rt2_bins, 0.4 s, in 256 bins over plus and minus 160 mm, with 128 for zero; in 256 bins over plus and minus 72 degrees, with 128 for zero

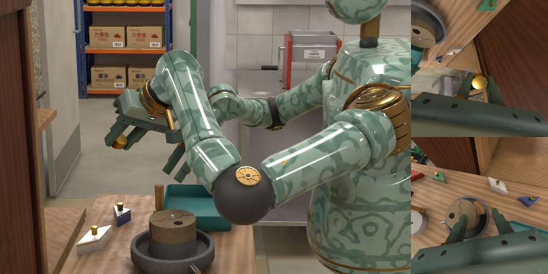R 471 -112 198, 53 36 -77, 57 -82 0, 55. L 536 167 361, 63 -30 -72, 70 62 36, 30. Base. Camera 233 1394 740, 10 -95 -28, -99 -11 0

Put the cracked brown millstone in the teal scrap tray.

0 143 140 106 128 128 128 127 128 128 128 128 128 128 205 128 128 128
